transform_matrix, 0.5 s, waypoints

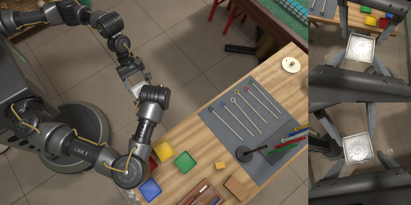R 480 -343 161, 2 48 -88, 100 -5 0, 100. L 483 -281 163, -3 -61 -79, -100 5 0, 79. Camera 291 -668 1045, 21 30 -93, 81 -59 -1
right matrix: 0.050 0.998 0.023 0.480 0.874 -0.055 0.483 -0.343 0.483 -0.004 -0.875 0.161; gripper: 0.100
left matrix: -0.042 -0.999 -0.028 0.483 -0.787 0.050 -0.615 -0.281 0.615 -0.003 -0.788 0.163; gripper: 0.079

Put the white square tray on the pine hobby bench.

right matrix: 0.050 0.998 0.025 0.480 0.874 -0.056 0.483 -0.343 0.483 -0.003 -0.875 0.161; gripper: 0.075
left matrix: -0.041 -0.999 -0.026 0.482 -0.786 0.049 -0.616 -0.281 0.617 -0.005 -0.787 0.163; gripper: 0.069
